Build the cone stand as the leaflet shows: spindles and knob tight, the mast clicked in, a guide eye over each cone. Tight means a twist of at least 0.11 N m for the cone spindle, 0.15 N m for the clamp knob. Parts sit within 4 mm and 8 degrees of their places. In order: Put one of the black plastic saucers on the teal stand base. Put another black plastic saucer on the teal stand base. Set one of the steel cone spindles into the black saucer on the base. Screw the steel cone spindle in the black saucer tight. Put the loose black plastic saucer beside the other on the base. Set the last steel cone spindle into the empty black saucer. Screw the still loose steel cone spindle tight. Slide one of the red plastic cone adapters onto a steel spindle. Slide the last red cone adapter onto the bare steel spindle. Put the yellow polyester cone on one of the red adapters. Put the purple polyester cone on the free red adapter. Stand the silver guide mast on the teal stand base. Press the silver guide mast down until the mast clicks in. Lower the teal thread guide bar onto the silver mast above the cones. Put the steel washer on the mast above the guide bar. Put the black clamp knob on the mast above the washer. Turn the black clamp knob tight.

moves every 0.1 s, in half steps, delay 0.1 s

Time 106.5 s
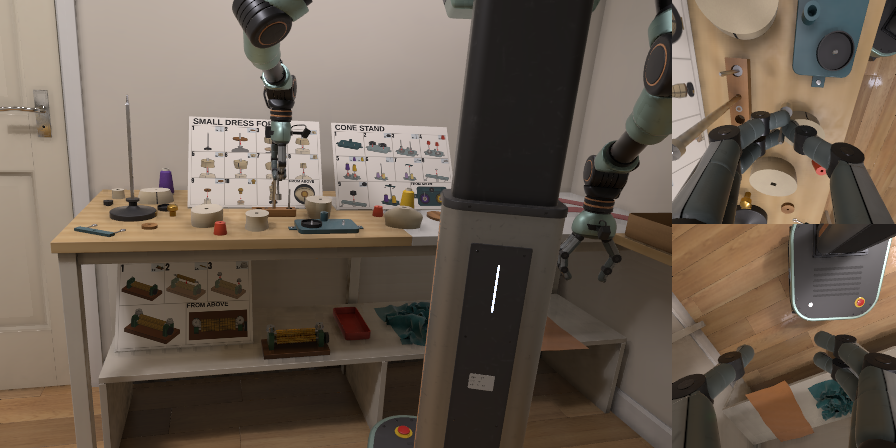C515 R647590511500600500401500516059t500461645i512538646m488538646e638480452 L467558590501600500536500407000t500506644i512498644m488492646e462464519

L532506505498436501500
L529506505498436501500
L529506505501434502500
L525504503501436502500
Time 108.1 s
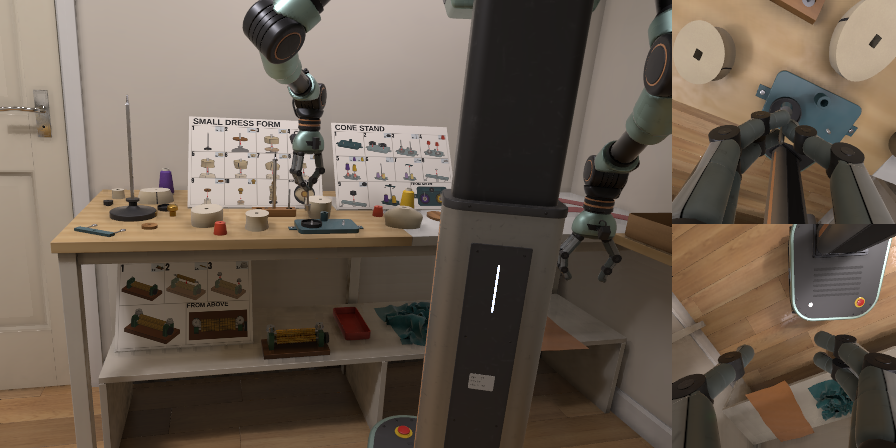C515 R647590511500600500401500516059t500461645i512538646m488538646e638480452 L486562579500600500578500563000t500506644i512498644m488492646e469471508

L519502481500488500500
L511500488t500494498m500511495
hold
hold
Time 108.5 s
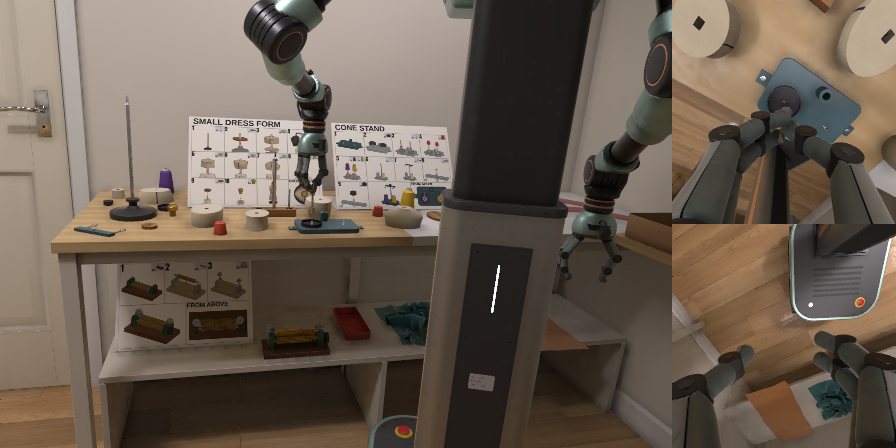C515 R647590511500600500401500516059t500461645i512538646m488538646e638480452 L488562576500600500574500567000t500507645i512498644m488493646e470471506

hold
hold
hold
L501500502
hold
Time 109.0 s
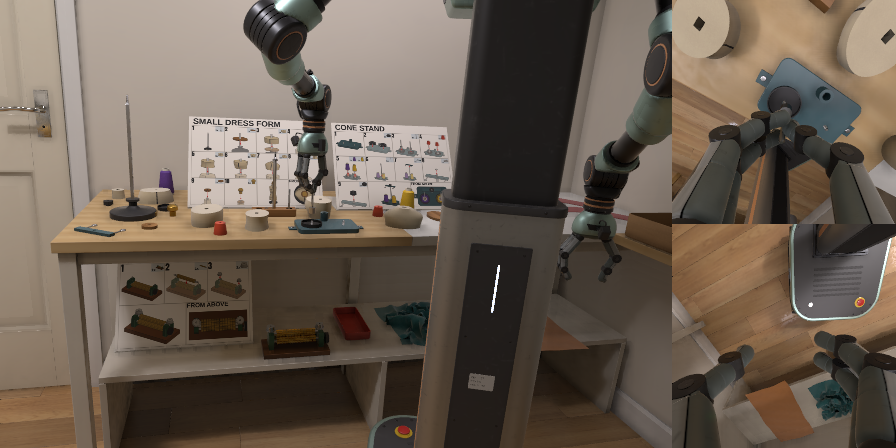C515 R647590511500600500401500516059t500461645i512538646m488538646e638480452 L488562576500600500574500567000t500507645i512498644m488493646e470471506

hold
L502498499
hold
hold
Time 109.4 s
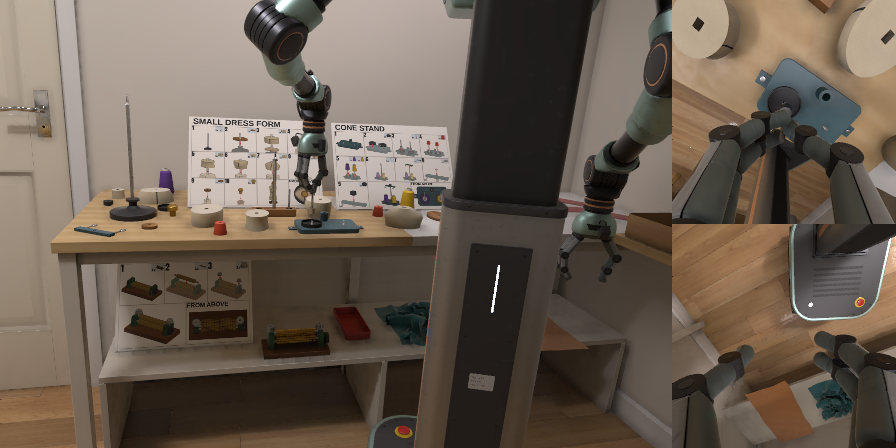C515 R647590511500600500401500516059t500461645i512538646m488538646e638480452 L488562576500600500574500567000t500507645i512498644m488493646e470471506

L503504501498500504500
L504508502494500506500
L504510502494500506500
L503510501494500506500
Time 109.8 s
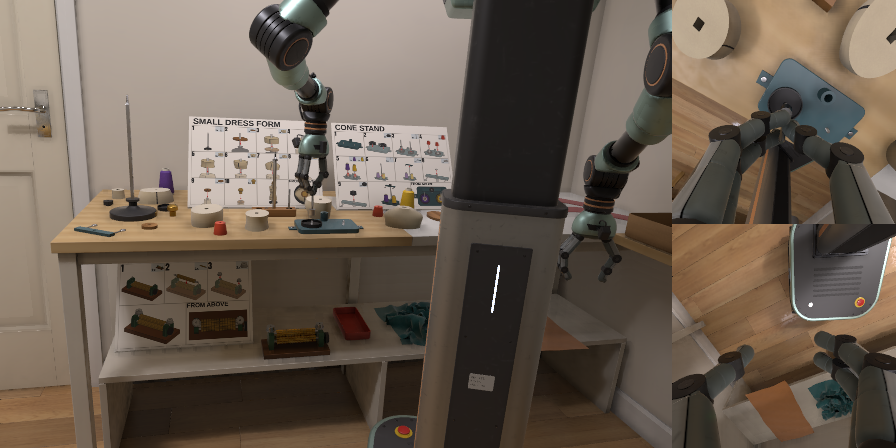C515 R647590511500600500401500516059t500461645i512538646m488538646e638480452 L488564577497600497574504567000t500507645i512498644m488493646e474475507

L503506501
L502500499499500503500
hold
hold
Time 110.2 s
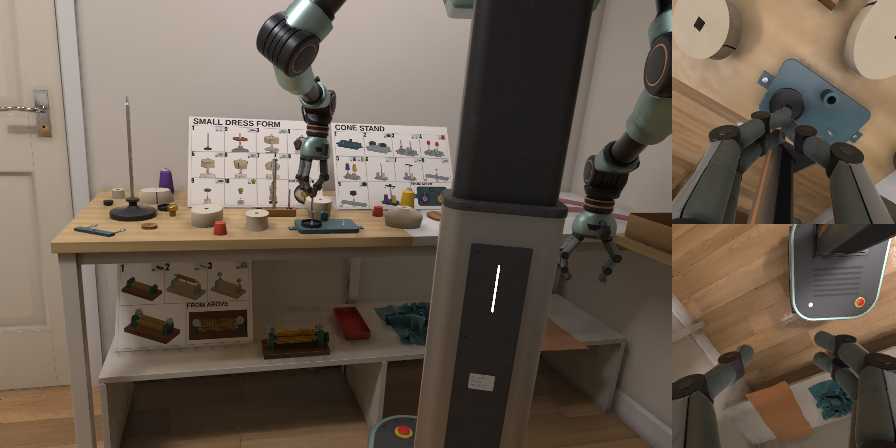C515 R647590511500600500401500516059t500461645i512538646m488538646e638480452 L488565577495600496574507567000t500507645i512498644m488493646e476477507

L501502502499500498500
L501506502496500498500
L501506502
L500504500
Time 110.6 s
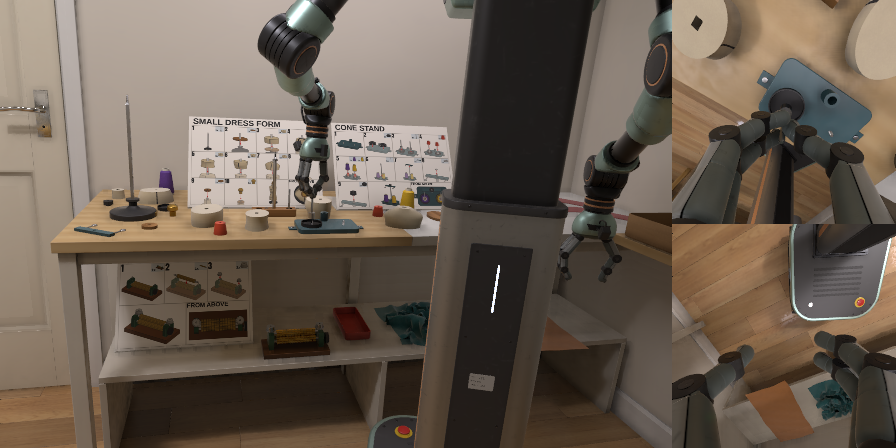C515 R647590511500600500401500516059t500461645i512538646m488538646e638480452 L488566577496600494574507567000t500507645i512498644m488493646e477478508

L500502500
hold
hold
L502498499
hold
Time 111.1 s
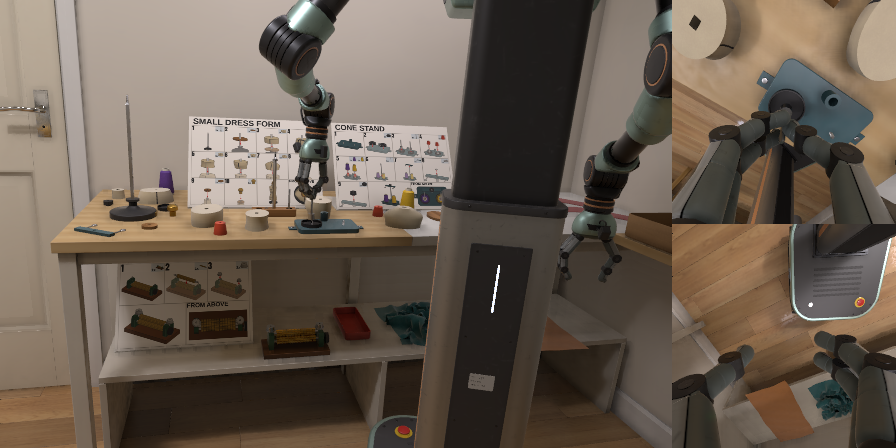C515 R647590511500600500401500516059t500461645i512538646m488538646e638480452 L488567577496600494574507567000t500507645i512498644m488493646e477478508

L503502498
L503504498
L503504498
L502502499
L502504499
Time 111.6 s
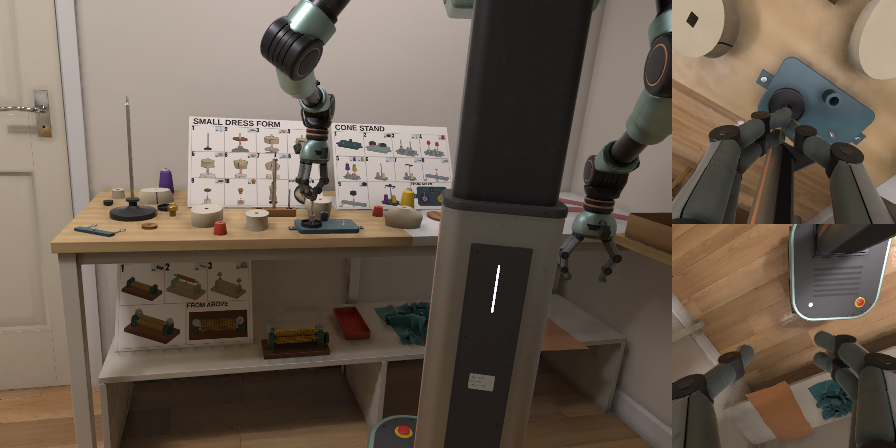C515 R647590511500600500401500516059t500461645i512538646m488538646e638480452 L489568576496600494574507567000t500507645i512498644m488493646e478479508

L500504500
L500504500
L500504500
L502504499
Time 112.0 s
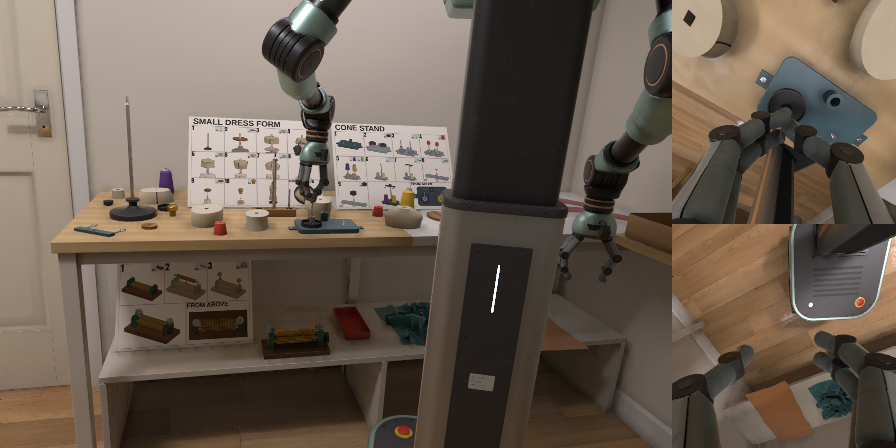C515 R647590511500600500401500516059t500461645i512538646m488538646e638480452 L488569576496600494574507567000t500507645i512498644m488493646e479480508

L502504499
hold
hold
Lt500494498m500508497
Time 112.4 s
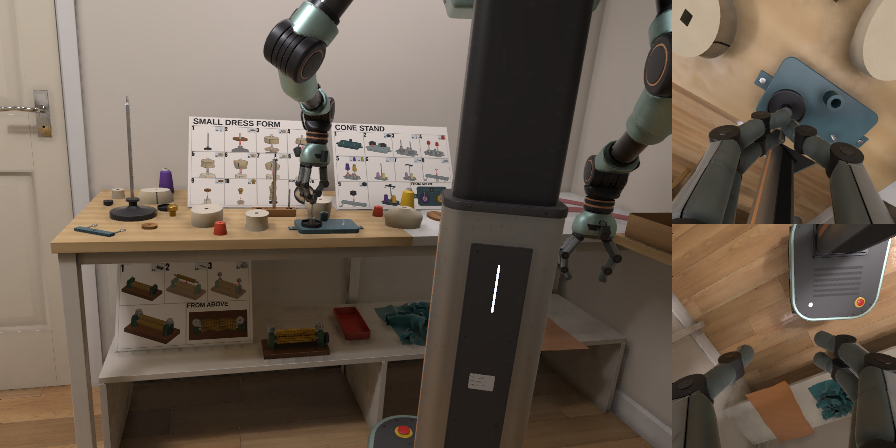C515 R648590511500600500401500516059t500461645i512538646m488538646e638480452 L488570577496600494574507567000t500508645i512497644m488492647e479480508

Lt500498499i500501500m500503499
Lt500501500i500499500m500499500
Lt500502500i500498500m500498500
Lt500504500i500496500m500497500
Lt500504500i500495500m500496500
Lt500510500i500489501m500491500
Lt500508500i500490502m500493500
Li500491502
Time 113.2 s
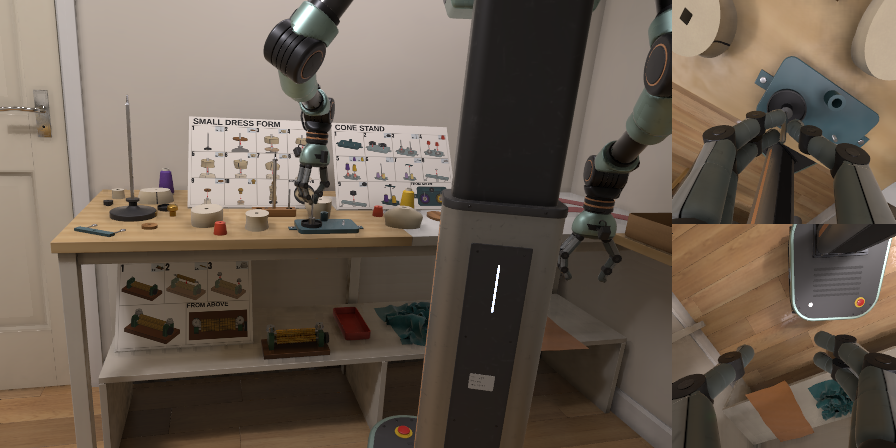C515 R647590511500600500401500516059t500461645i512538646m488538646e638480452 L488570576496600494574507567010t500515645i512490645m488486646e479480508

hold
L501500502500498500500i500497501m500499500
L502504499503492498500
L504508495507484496500
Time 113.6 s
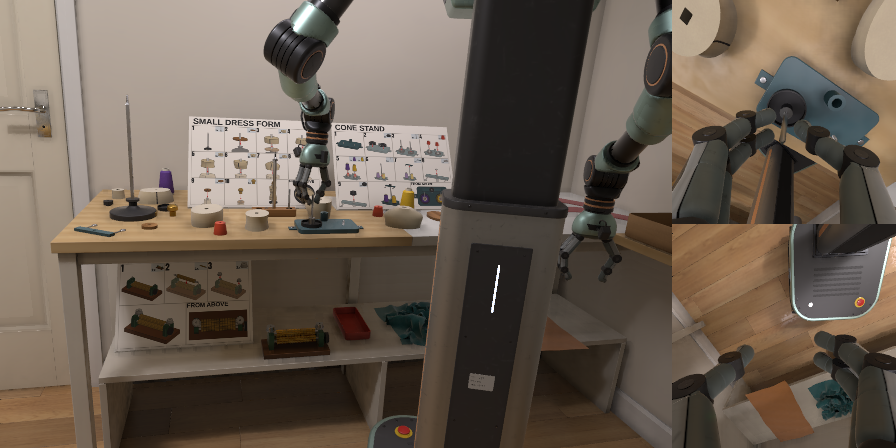C515 R647590511500600500401500516059t500461645i512538646m488538646e638480452 L489570577496600494573506568019t500519645i512483646m488483647e479480508

L504518495508480495500
L505528497507480496500
L503534498503480498500t500497499i500503499m500503499
L502532499502480499500t500498500i500501500m500501500
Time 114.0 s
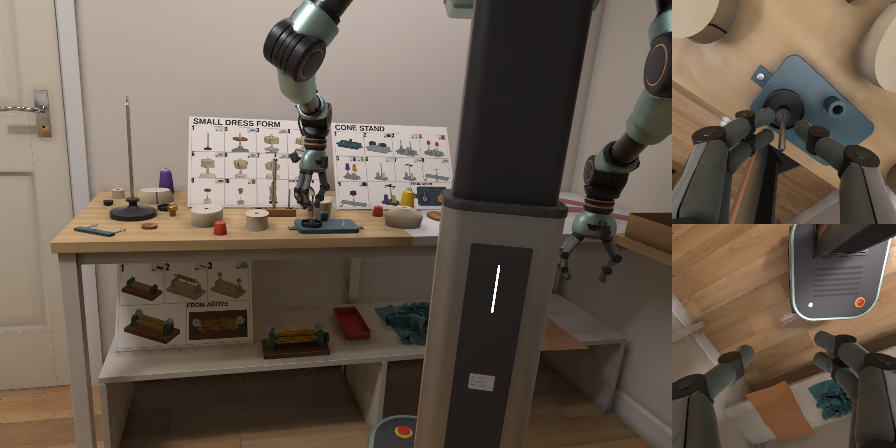C515 R647590511500600500401500516059t500461645i512538646m488538646e638480452 L489575576500600499563501578019t500519645i512483647m488483646e481481506

L500534500502480499500t500497499i500503499m500503499
L501532502501480502500t500494498i500505498m500505498
L500520500501480502500t500499500i500501500m500501500
L500506500500482500500t500503501i500502501m500502501
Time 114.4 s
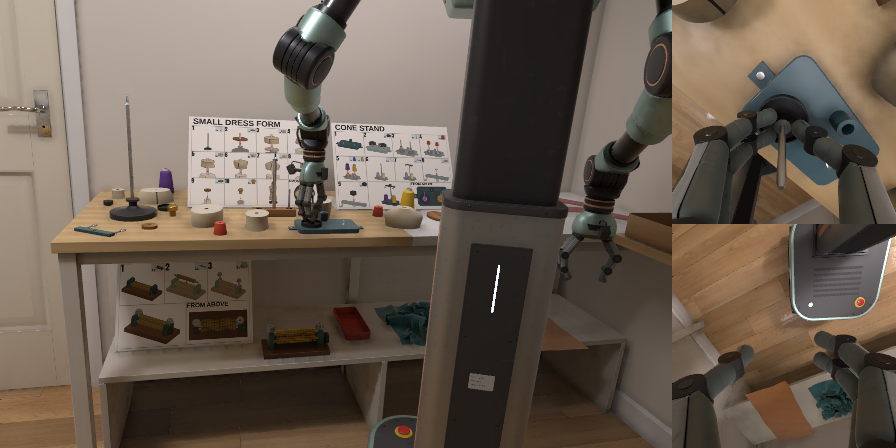C515 R647590511500600500401500516059t500461645i512538646m488538646e638480452 L489582576500600500550500587011t500515644i512487645m488486645e485484508

L500500500500488500500t500501501i500499501m500499501
Lt500496499i500503499m500503499
Lt500493498i500503498m500504498
Lt500494498i500504498
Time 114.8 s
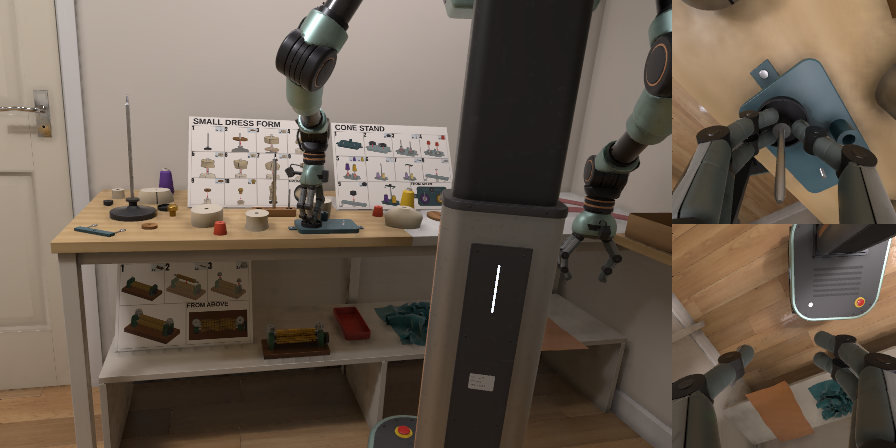C515 R647590511500600500401500516059t500461645i512538646m488538646e638480452 L489583576500600500544500590010t500514644i512488645m488486646e485484508

L502498499t500496499i500502500
L502498499500508500500t500496499i500503500m500504499
L502498499500548500500
L503498498500592500500t500494498i500504499m500505499
L502498496500612500500m500506499
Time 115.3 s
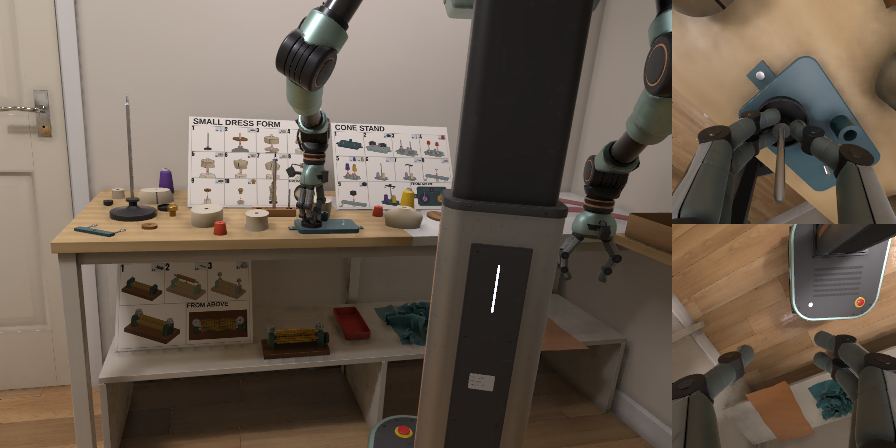C515 R647590511500600500401500516059t500461645i512538646m488538646e638480452 L489583576500600500565500576009t500514645i512489646m488487646e485484508

L502500496500614500500t500493497i500505498m500506498
L502500496500616500500t500492497i500506498m500507498
L501498497500616500500t500491496m500507497
L500498496500618500500i500506498
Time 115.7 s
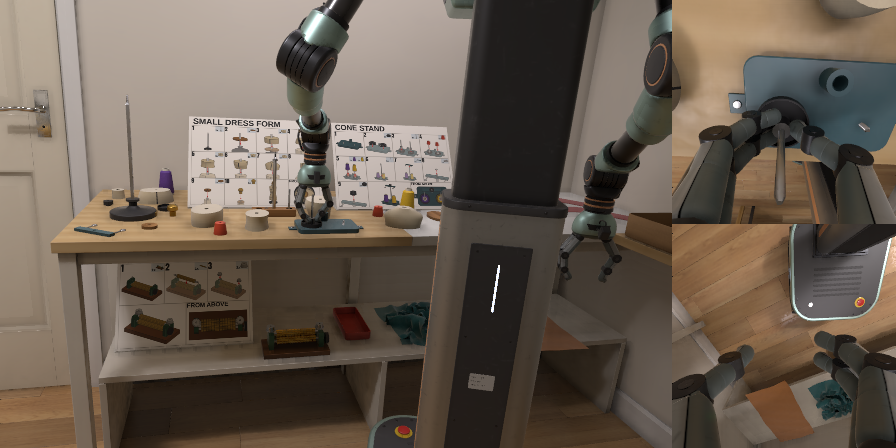C515 R648590511500600500401500516059t500461645i512538646m488538646e638480452 L490583576500600500600500501008t500513644i512489646m488488646e485484507

L500498496500618500500
L498498497501618502500
L498498497500618500500
L498498497500618500500
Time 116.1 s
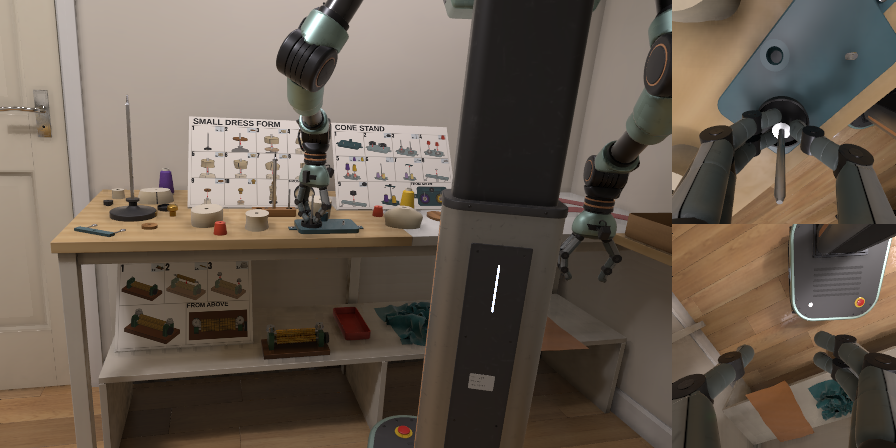C515 R648590511500600500401500516059t500461645i512538646m488538646e638480452 L490583575500600500565500424008t500513644i512489646m488488646e485484507

L496498498500618500500
L497498499500618500500
L497498499500616500500
L496498500500616500500
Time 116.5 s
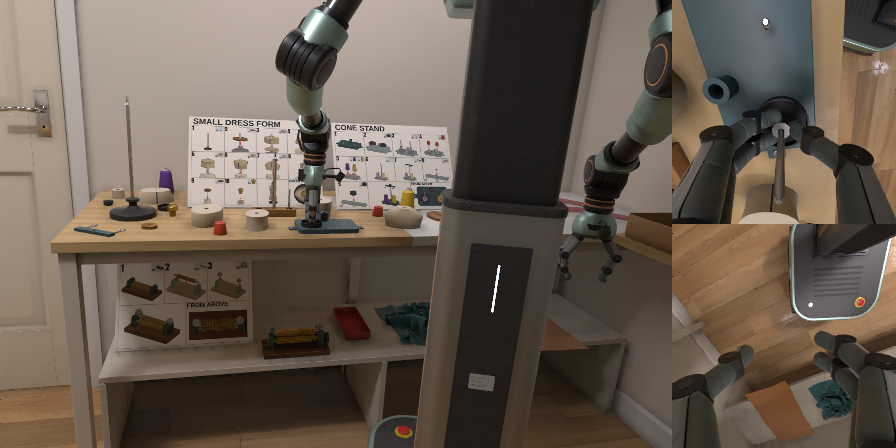C515 R648590511500600500401500516059t500461645i512538646m488538646e638480452 L489583575500600500482500402008t500513644i512489646m488488646e485484507

L497498502500612500500
L498498501501610502500
L498498501501610502500
L499498503500610500500
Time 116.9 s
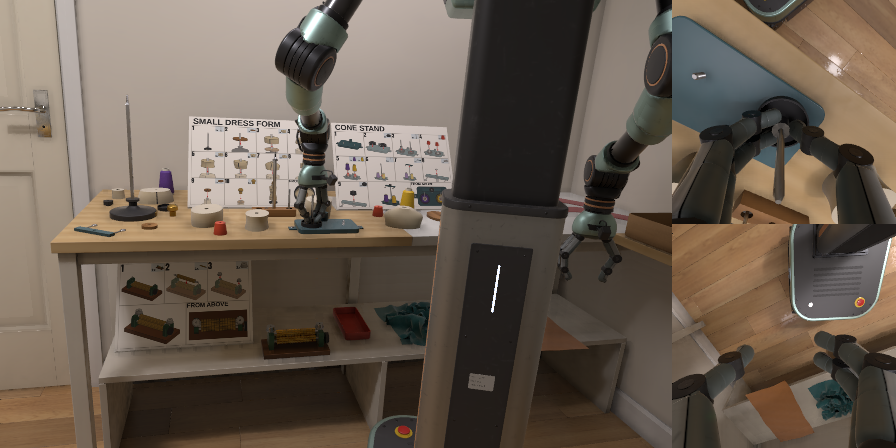C515 R648590511500600500401500516059t500461645i512538646m488538646e638480452 L489583575500600500415500448008t500513644i512489646m488488646e485484507

L499498503500610500500
L499498503500610500500
L499498503500612500500
L502498503500612500500
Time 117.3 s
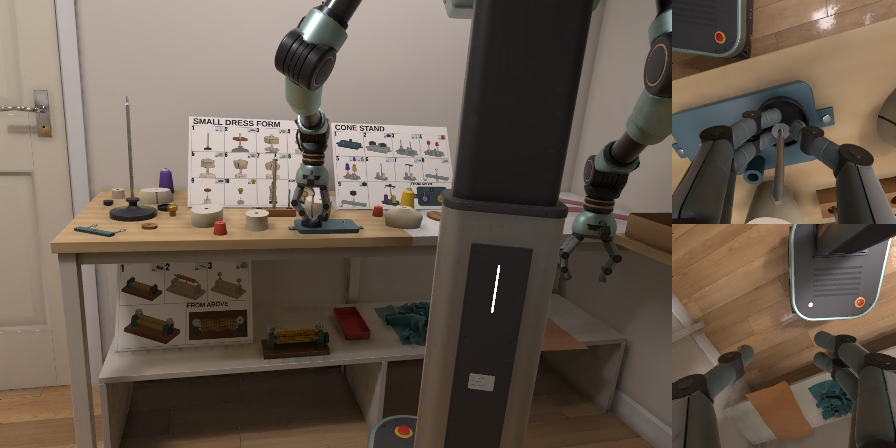C515 R647590511500600500401500516059t500461645i512538646m488538646e638480452 L488583575500600500404500528008t500513644i512489646m488487646e485484507

L502498503500614500500
L503498501500614500500
L503498501500614500500
L503498501500586500500
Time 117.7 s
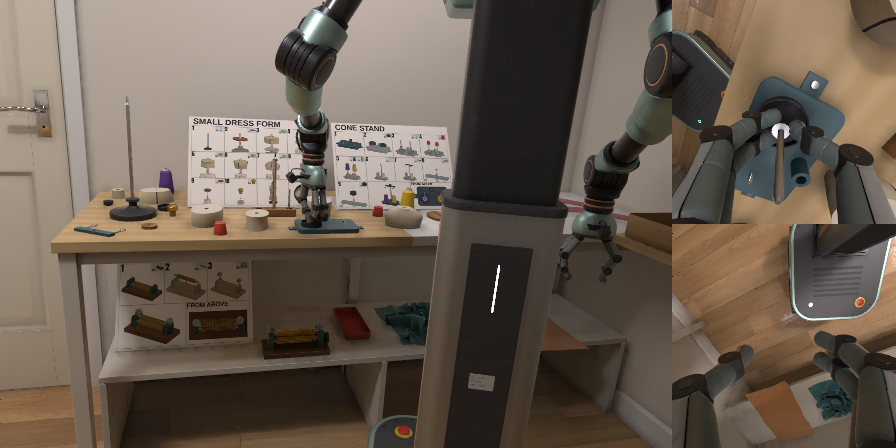C515 R647590511500600500401500516059t500461645i512538646m488538646e638480452 L489583576500600500458500591008t500513644i512489646m488487646e485484508

L502498499500544500500
L502498499
hold
hold
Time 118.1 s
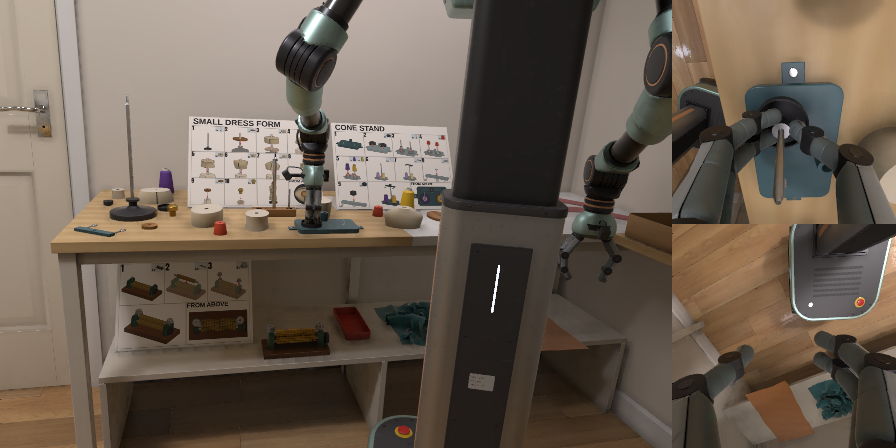C515 R647590511500600500401500516059t500461645i512538646m488538646e638480452 L489583576500600500486500599008t500513644i512489646m488487646e485484508

Lt500496499i500503499m500504499
Lt500501500i500501500m500501500
Lt500502500i500498500m500498500
Lt500502500i500497500m500497500
Lt500502500
Li500498500
Li500498500m500499500
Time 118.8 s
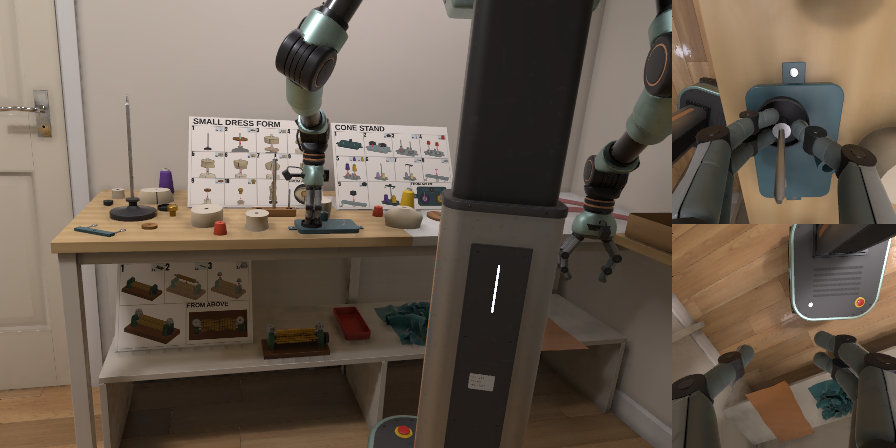C515 R647590511500600500401500516059t500461645i512538646m488538646e638480452 L489583576500600500486500599014t500516645i512486646m488484646e485484508

Li500497500m500499500
L500498500500476500500t500501500m500499500
L499496498500432500500i500498500m500499500
L499494498500400500500t500502500m500499500
L499496498500390500500i500499500
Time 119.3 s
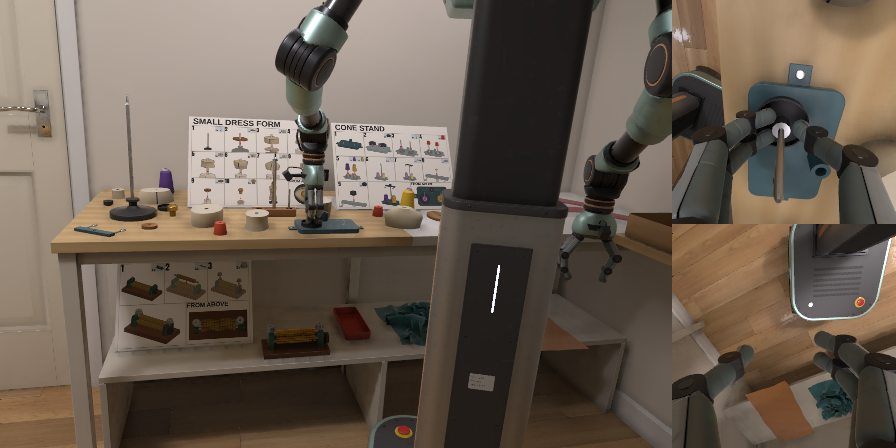C515 R647590511500600500401500516059t500461645i512538646m488538646e638480452 L489583576500600500455500589017t500517645i512484646m488483646e484484508

L499498498500388500500
L501498497500390500500t500500501
L502498499500390500500
L501498497500388500500
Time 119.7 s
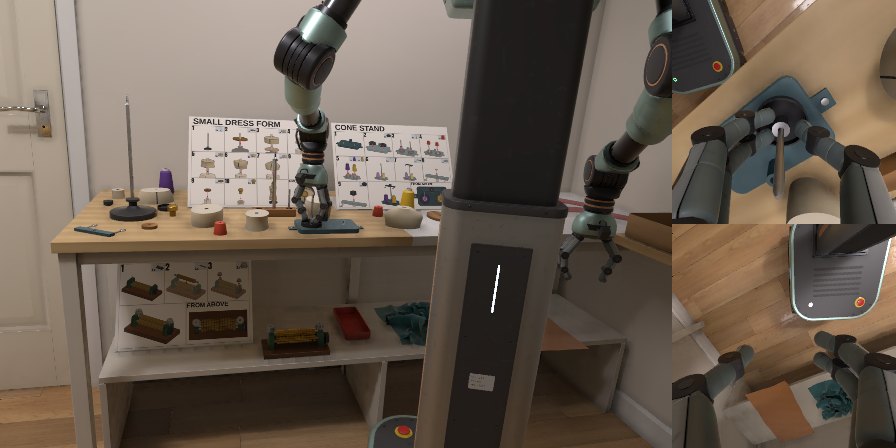C515 R647590511500600500401500516059t500461645i512538646m488538646e638480452 L488582575500600500404500527019t500519645i512483646m488483646e484483507

L501500497500388500500
L501500497500388500500
L503498498500390500500
L503498498500390500500
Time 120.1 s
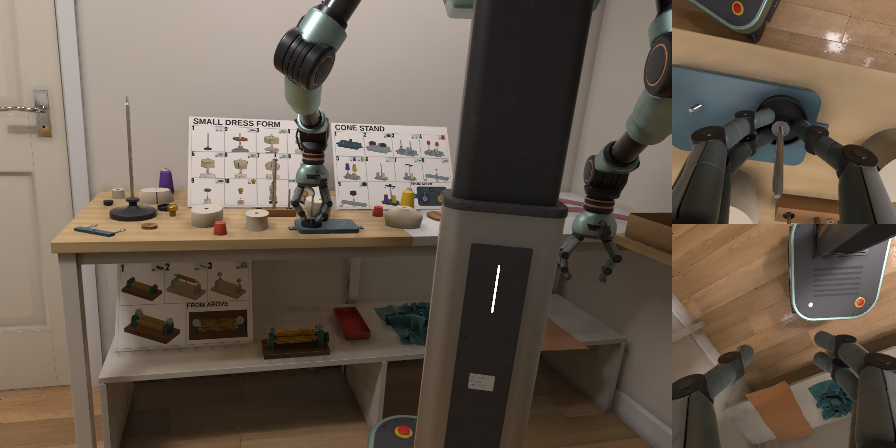C515 R647590511500600500401500516059t500461645i512538646m488538646e638480452 L488583575500600500415500447019t500518646i512483646m488483646e484483507

L503498498500390500500
L503500498500388500500
L503500501500388500500
L503498501500390500500
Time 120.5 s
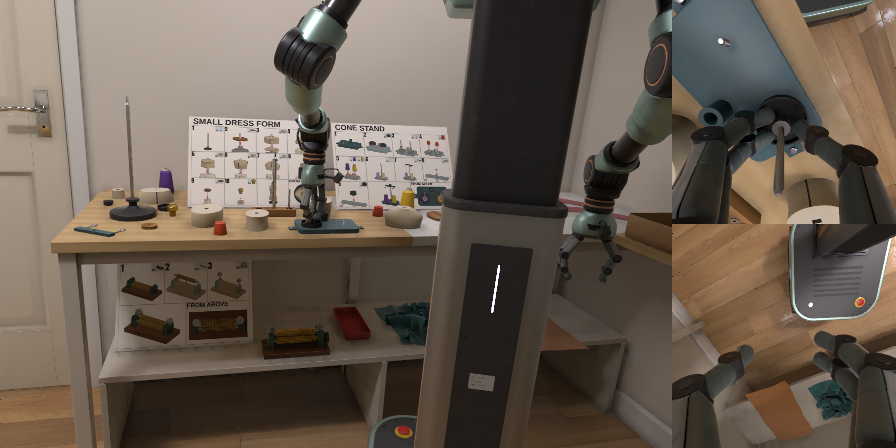C515 R647590511500600500401500516059t500461645i512538646m488538646e638480452 L489583575500600500482500402019t500518646i512483646m488483646e485484507

L503498501500390500500
L503498501500390500500
L503498501500392500500
L503498501500390500500
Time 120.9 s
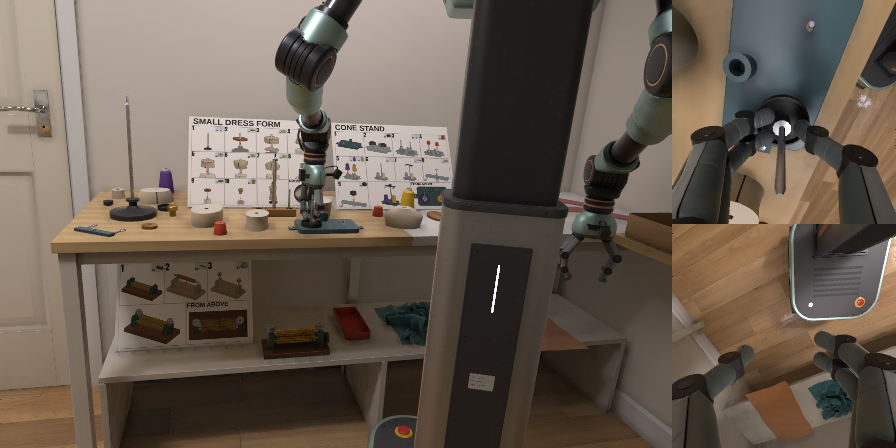C515 R647590511500600500401500516059t500461645i512538646m488538646e638480452 L489582575500600500560500420019t500518646i512483646m488483646e485484507

L502498503500388500500
L502500503500388500500
L501500502500390500500t500497499m500501500
L501498502500392500500t500494498i500503499m500504499
